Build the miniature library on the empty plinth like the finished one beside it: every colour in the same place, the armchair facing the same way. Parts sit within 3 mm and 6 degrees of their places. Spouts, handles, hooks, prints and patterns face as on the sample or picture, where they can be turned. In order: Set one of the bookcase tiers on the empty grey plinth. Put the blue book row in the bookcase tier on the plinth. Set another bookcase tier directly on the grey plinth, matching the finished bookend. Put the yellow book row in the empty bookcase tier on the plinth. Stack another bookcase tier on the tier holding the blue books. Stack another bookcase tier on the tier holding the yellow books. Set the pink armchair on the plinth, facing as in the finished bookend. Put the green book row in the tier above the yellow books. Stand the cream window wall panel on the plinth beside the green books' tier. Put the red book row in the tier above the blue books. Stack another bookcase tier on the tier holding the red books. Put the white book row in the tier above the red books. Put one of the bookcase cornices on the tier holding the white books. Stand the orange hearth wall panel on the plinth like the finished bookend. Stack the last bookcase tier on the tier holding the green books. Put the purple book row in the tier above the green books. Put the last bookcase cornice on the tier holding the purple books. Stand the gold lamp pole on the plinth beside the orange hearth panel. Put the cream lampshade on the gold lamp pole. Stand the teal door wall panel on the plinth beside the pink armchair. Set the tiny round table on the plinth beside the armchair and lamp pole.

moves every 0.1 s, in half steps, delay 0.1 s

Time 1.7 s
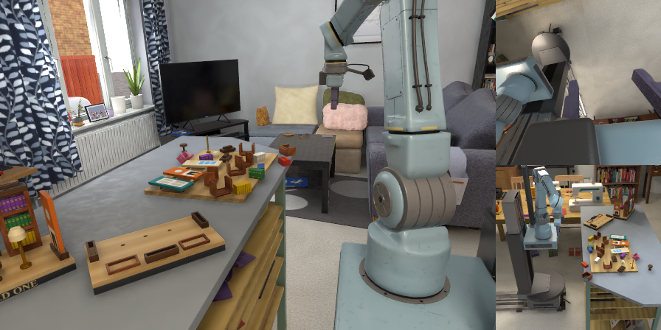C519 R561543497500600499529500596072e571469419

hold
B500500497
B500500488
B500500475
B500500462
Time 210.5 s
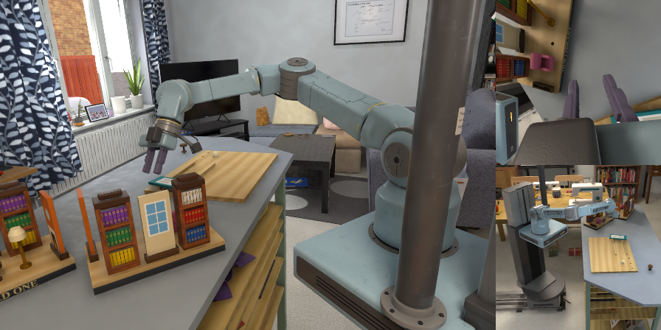C519 R443569450475585454425514565034e535519489

R521510612509532490500
R523510612509532490500
R523510612509532490500
R522510608509532492500e529494509
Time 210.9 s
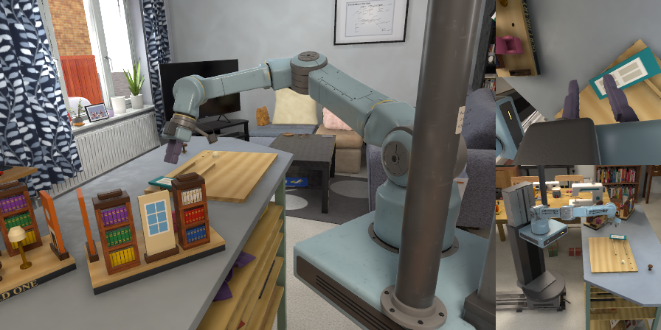C519 R448571474472590466444514582034e542516492

R524510610508534494500e528500511
R522510610508534496500e524502510
R522510610509534497500
R523512612509534497500
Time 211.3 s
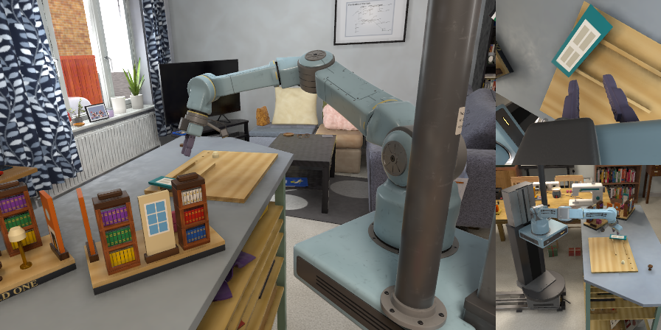C519 R452573496468592477465511593034e547516493

R522512608507534498500
R522512608506534500500
R524514610508534502500e509520511
R524514610508534502500e507526511
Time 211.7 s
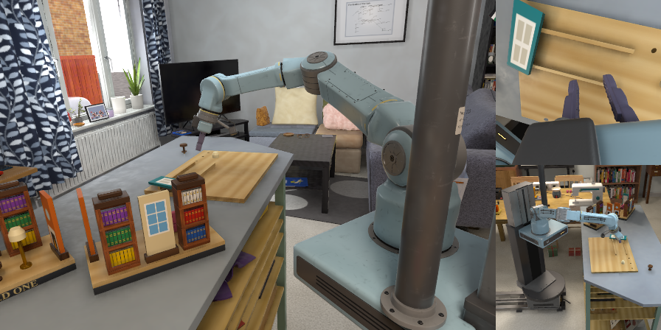C519 R458576523464593493493505600034e550519495

R522516608505534504500
R522518610505536504500
R523522604506534506500
R517526591506528506500
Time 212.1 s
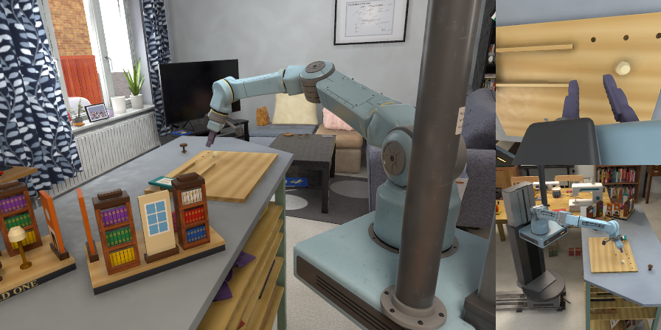C519 R462580544462592504516502599034e549524497

R514530574505522504500
R503532543503512503500
R498530518
R497518503500500500500
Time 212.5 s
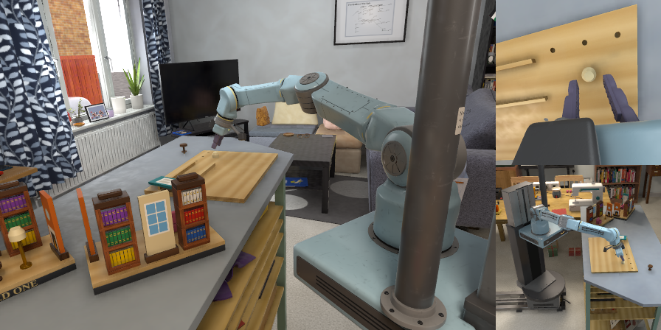C519 R465587557460591512529500596034e546533498

R498506499
hold
hold
R497508501
R497518503
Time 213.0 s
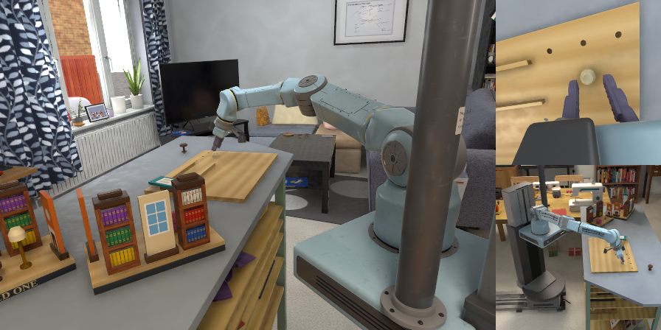C519 R464588557460591512529500596034e546533498

R497526503
R497528501
R496524501
R497516501500500500489
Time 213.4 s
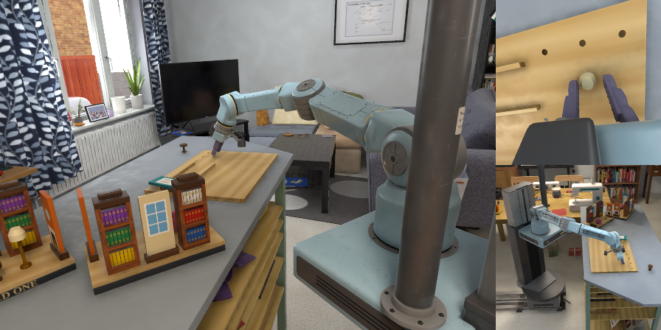C519 R464593558460591512529500596034e544536498

R499508502
hold
R499500502
hold
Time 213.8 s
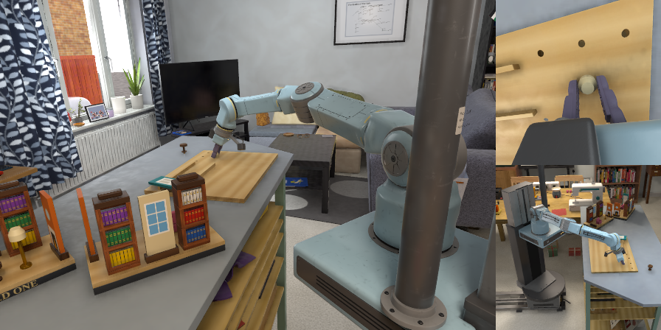C519 R464595558460591512529500596025e543538498

hold
hold
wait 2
R501482498
R499464491e508480501
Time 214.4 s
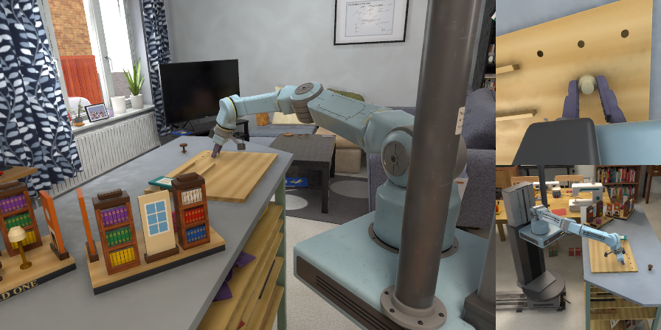C519 R463593558460591512529500596025e543537497

R495456471501496498500
R490460446501488498500
R485464422501482496500
R482468404499480496500
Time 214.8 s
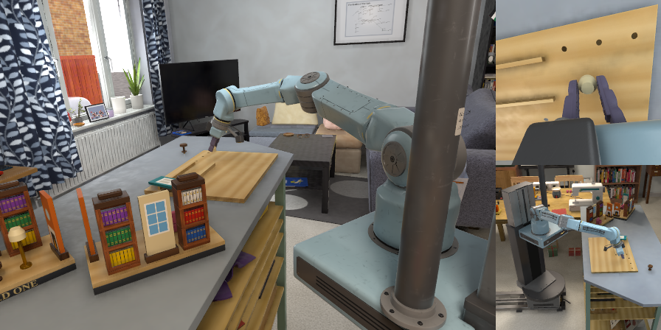C519 R461585547461592509521499598025e548528497

R481472395499478496500e521452494
R480474391499478497500
R478478390499478497500
R478480390499478497500
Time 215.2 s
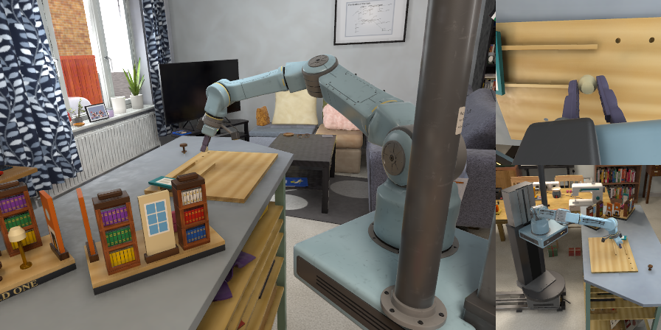C519 R457579524462593503505499600025e551517495

R478480390499476497500
R479480395499478497500e492474487
R480480393499478497500e488478486
R478482390499476497500
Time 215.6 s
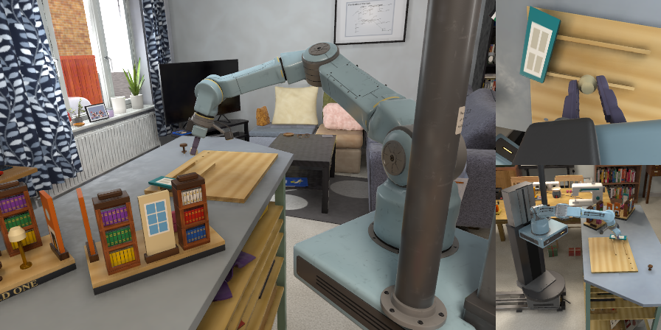C519 R453575503464593497490499600025e550512493

R478482390498478499500
R479482388498478499500
R481484389498476499500e473484481
R480486393500478500500e470488482
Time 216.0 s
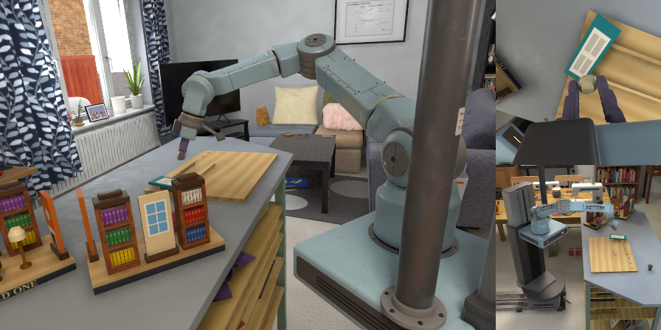C519 R448571476466593490471500596025e544505487

R480486393497478501500
R480484386497478501500
R479486388497478501500
R478488392499478502500
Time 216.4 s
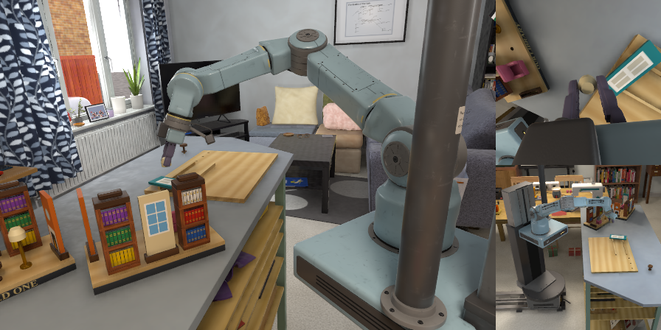C519 R443568452467593483456501590025e536502482

R478490390497478501500e455500471
R480490391497478501500e453504470
R480492391497478503500e452504468
R479494388499478504500e449502463
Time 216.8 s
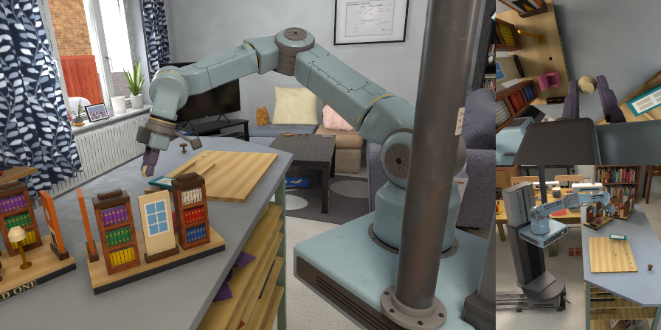C519 R439566429469592477442501581025e526502475

R479500388499478504500e446506460
R480504397497480503500e448510460
R484514411497484503500e452516466
R488522431499488502500e460518473
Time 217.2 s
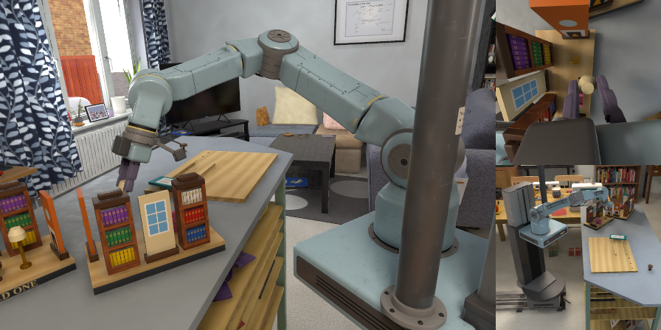C519 R434567406471591471430501572025e515504466

R493528462499494502500
R497530484
R500518500
hold
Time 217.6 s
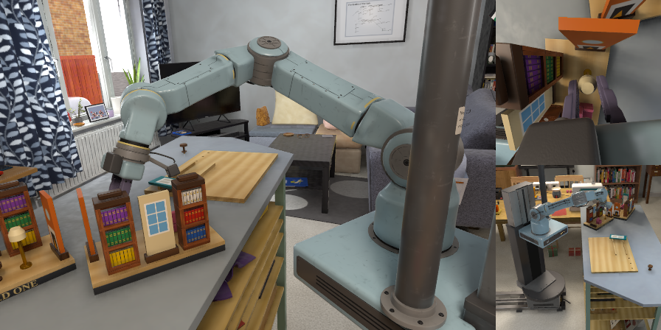C519 R433572401471591470428500570025e511507464

hold
R500500500
hold
R500504500
R499508502
R497512501
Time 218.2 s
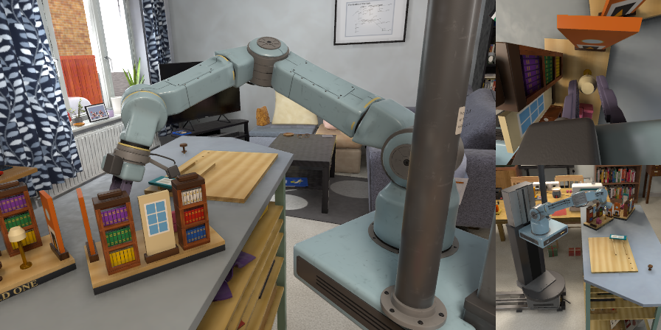C519 R433573401471591470428500570025e511507464

R498512499
R500512500
R502512501
R500512500
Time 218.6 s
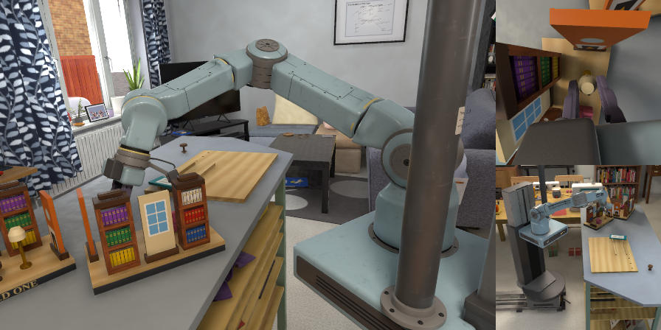C519 R433575401471591470428500570025e510509465

R500510500
R500506500
hold
hold
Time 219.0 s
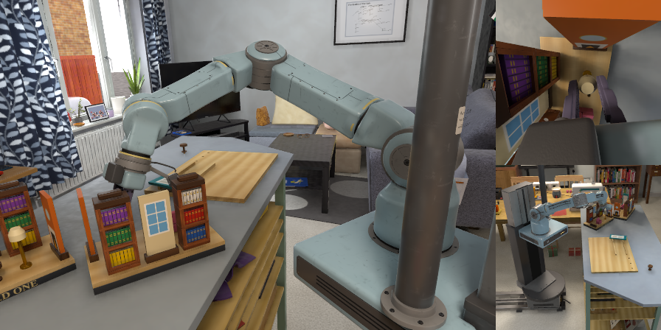C519 R433577401471591470428500570025e510509465

R500504500500500500511
hold
hold
hold
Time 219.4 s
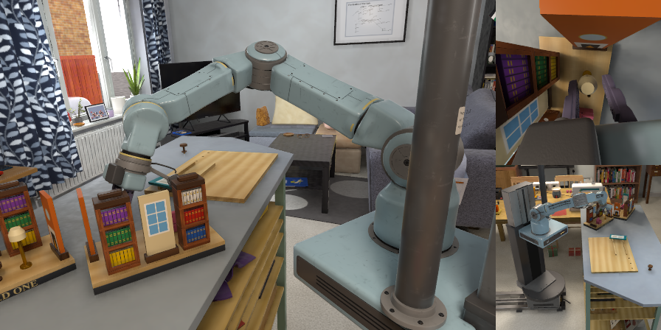C519 R433577401471591470428500570036e510510465

hold
hold
R503498499
R505494497
R505480497
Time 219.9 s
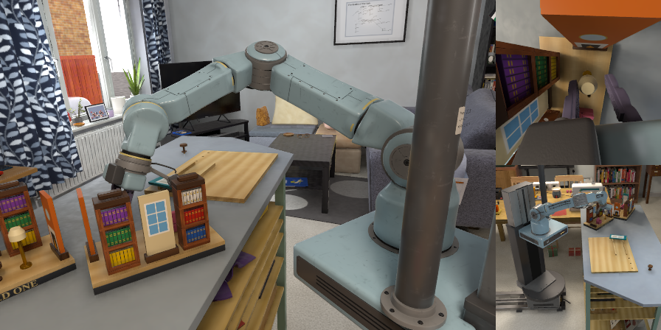C519 R434577401471591470428500570036e510509465

R505466504498502499500
R505458510497510495500
R506460514495518490531
R506472514492526487500e511490504
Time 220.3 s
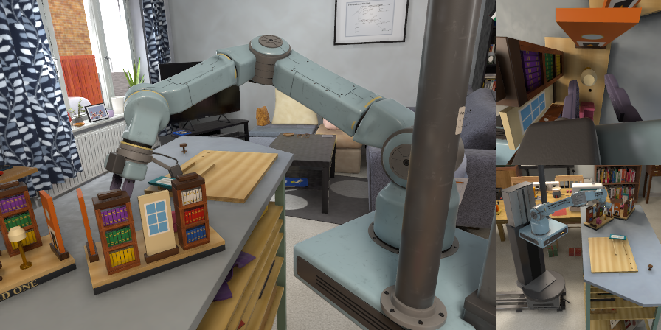C519 R435570402471591470432503573036e513504465

R504486520490532484500e510496507
R503492524490534484500e509494505
R503494524492532485500e508492502
R503496524492534485500e508494502
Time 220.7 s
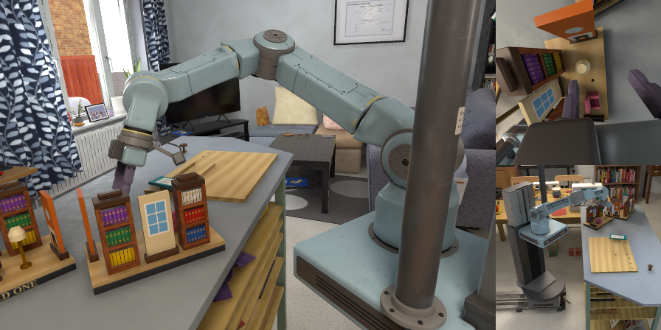C519 R436566407474592470452515586067e515503466

R501498523492534485500e507496504
R503500524492534485500
R502500526494534486500
R502500526494532486500
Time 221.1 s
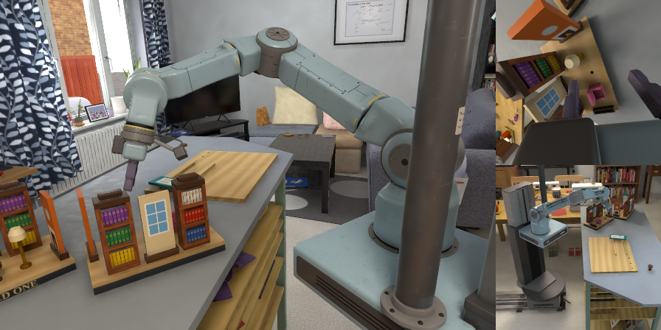C519 R436566412477593471478524595067e517501466

R500500525492534485500
R500502525494534486500
R503502524494534486500
R501502523494534486500e503500503
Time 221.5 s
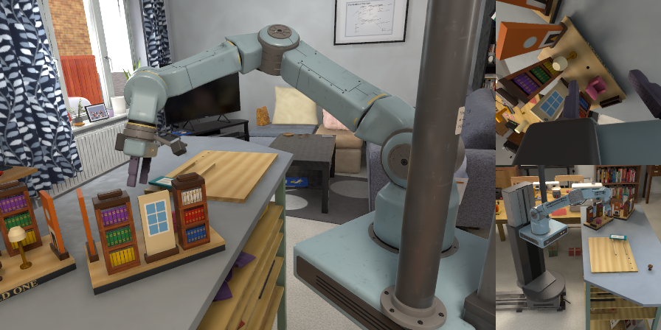C519 R437566417480594472502529596067e518500466

R500502525494534486500e501502503
R500504525496534486500e502498501
R500502525496534486500
R500504527496534486500
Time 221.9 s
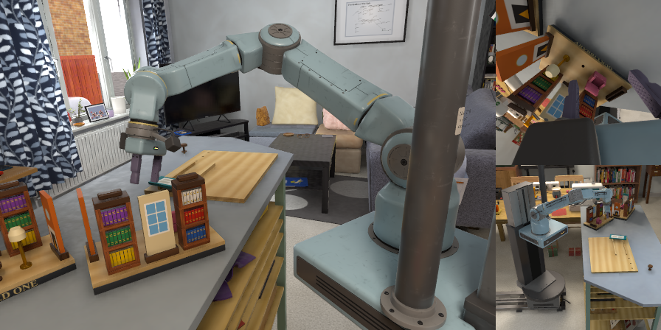C519 R437566422483595473530531590067e518500467

R500504525496534486500
R500504525496536486500
R500504525496534486500
R500504527496534486500
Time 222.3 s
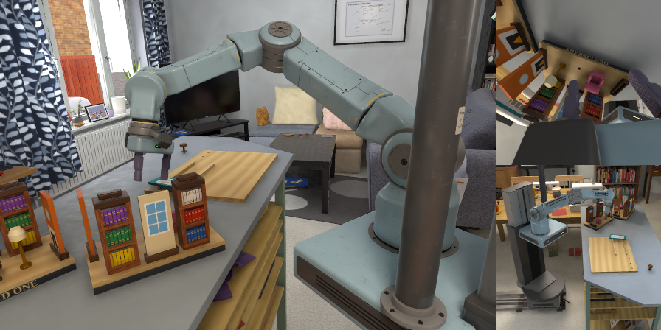C519 R437567429486596474559529576067e519499466

R500504527496536486500e498502499
R500506527498536487500e498502499
R500506527498534487500e496502499
R500504527498534487500e497500497
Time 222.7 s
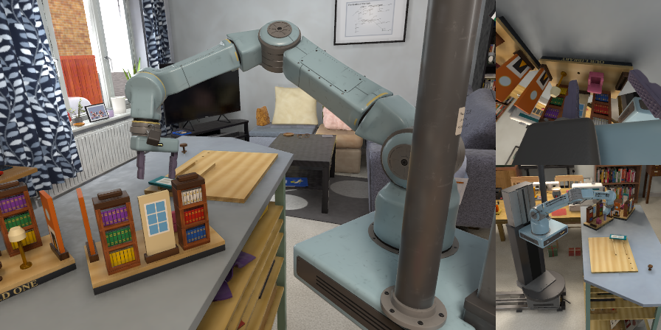C519 R437568434489596475579523557067e519499466

R499506529498534487500e497500497
R499506529500534487500e496502499
R500506527500534487500
R500506527500536487500
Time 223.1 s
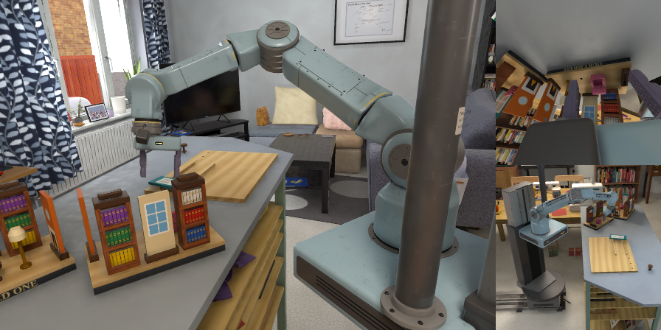C519 R437570441493597477593515534067e518499466

R502506528500536487500
R502506528500536487500
R499506529500534487500
R499506529500536485500
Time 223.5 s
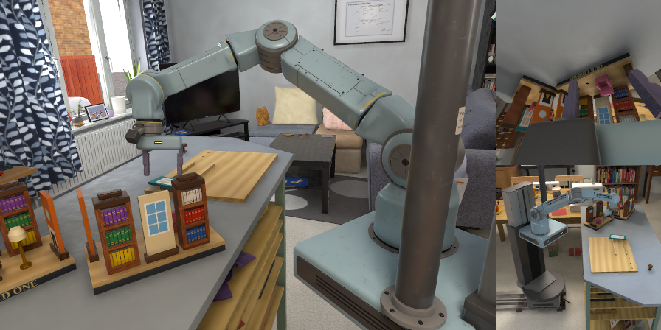C519 R437571446495597478599507510067e517499465

R501506530500536487500
R501508530502536488500e496508501
R501508530502534488500e493510502
R501508530502534488500e492508499
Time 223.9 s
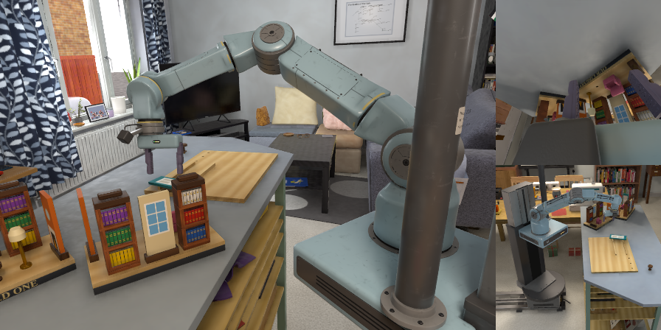C519 R437572453500598479598496480067e515501464

R501506530502536488500e492506498
R502506528504536489500e493506496
R503508530504536489500
R503506530504536489500
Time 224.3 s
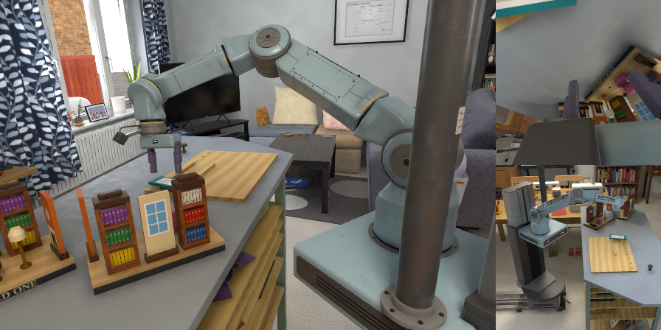C519 R437574459503598481588488454067e514502464

R503506530504536489500
R502508528504534489500
R504508528504536489500
R504508528504536489500
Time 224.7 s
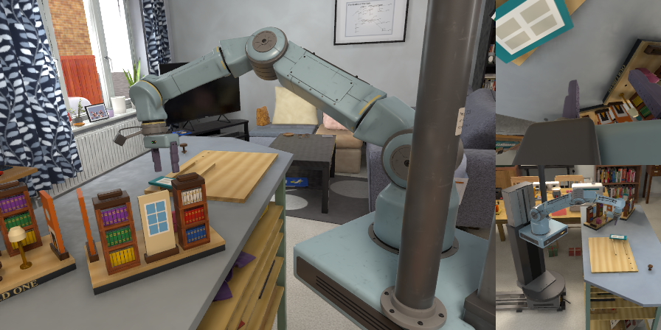C519 R438575465506598482574483435067e512503463

R504508528504536489500
R503508530506536489500
R504506528506534489500
R504506528506536489500e492516504
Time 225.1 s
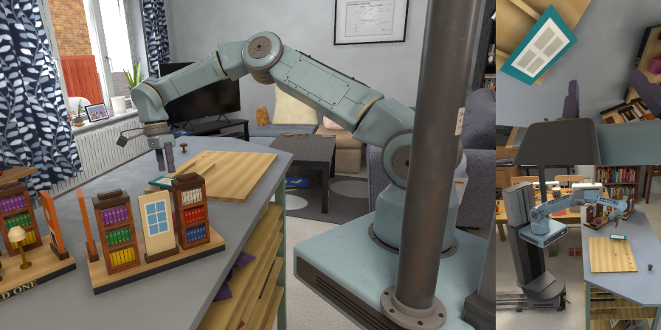C519 R439577472510598483549480415067e510506462

R504508528506536489500
R505510531506536489500
R504508527506534489500
R504508527507534490500
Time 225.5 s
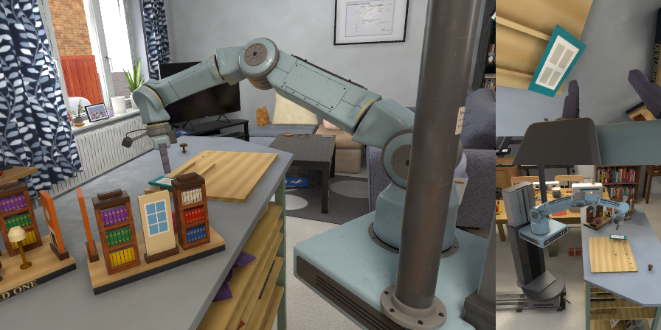C519 R440579479514598484522481404067e508510462

R504508527507534490500
R506508527507534490500
R506508527507536490500
R504510527507536490500
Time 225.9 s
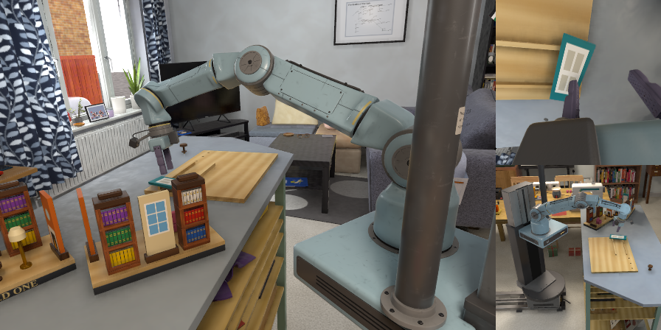C519 R441580485518597485495485401067e505514462

R504510527509536490500
R505512525509534490500
R505512523507534490500
R506518521509534492500
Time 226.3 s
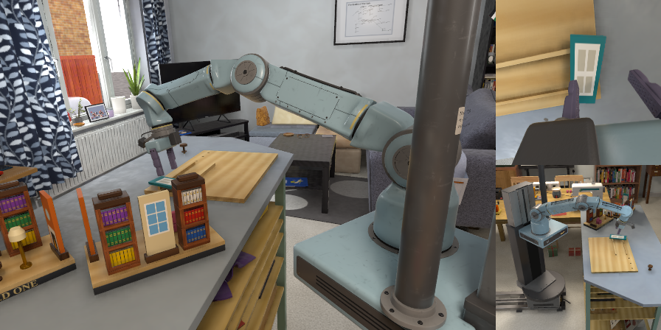C519 R442583490521597486468493406067e503519462

R505520518509530492500
R505524512506520495500
R503526505503508497500
R504516501
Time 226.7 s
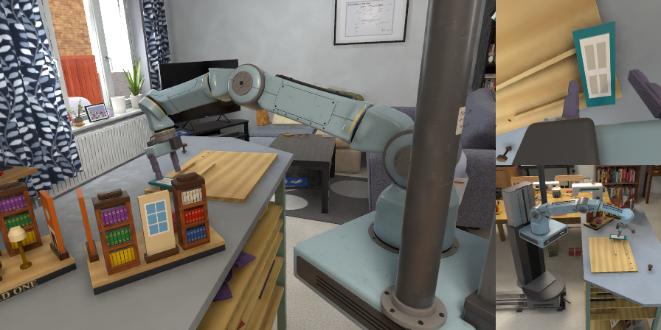C519 R443587493523596486450500413067e502523462

R501506498500500500500
hold
hold
R499506497499500502500
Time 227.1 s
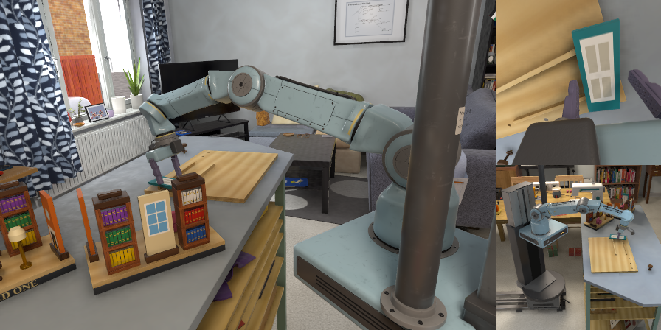C519 R443589493523596487450500413067e502523462

R499514497e508502507
R499518497e506506508
R501520498e505508506
R502518501e505506504
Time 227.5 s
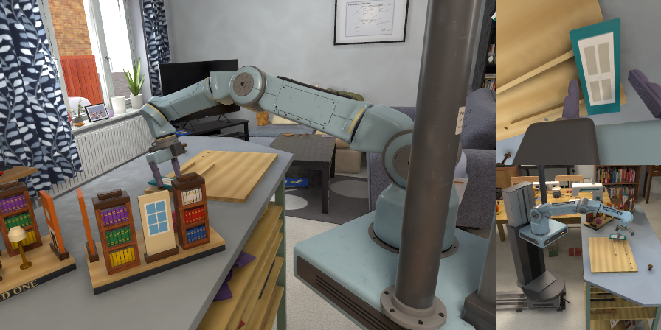C519 R443591493523596486450499413067e502524464

R502512501499500502483e503502505
R499504497
R497502495
R497500497
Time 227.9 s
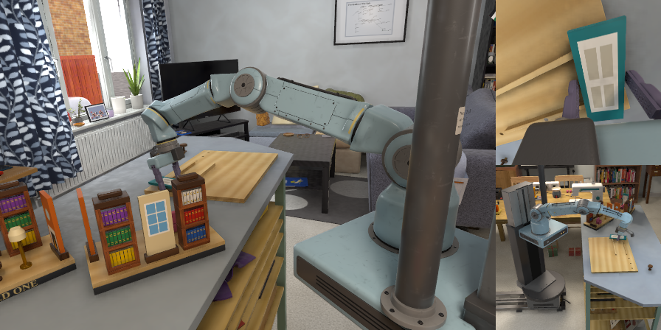C519 R443594492522597486450499414058e503524464

hold
hold
R500500500503500499495
hold
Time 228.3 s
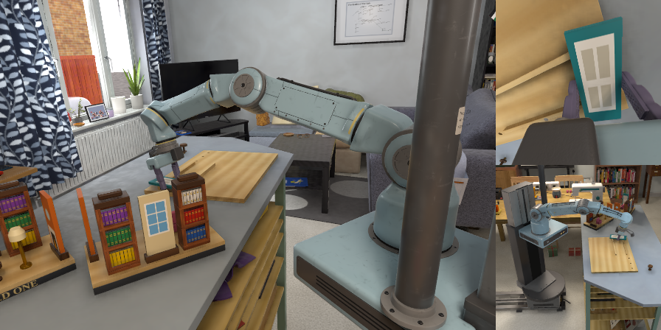C519 R443594492522597486450499413055e502524464

R500500500500500500500
hold
hold
hold
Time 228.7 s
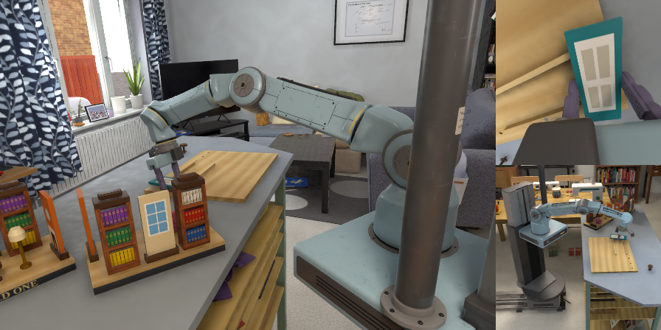C519 R443594492522597487450499413055e502524464

R501482498499498502500
R501464496499498504500
R502458488494492513500
R505464477488486524500
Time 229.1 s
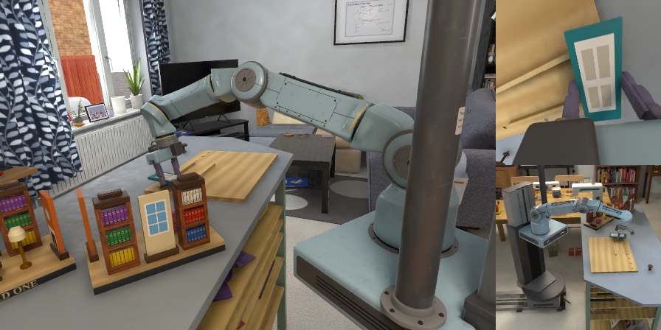C519 R443589491520597486451497413055e503521464

R508468467486484529500
R510472461486482531500
R510478457488482532500
R514478456490482532500
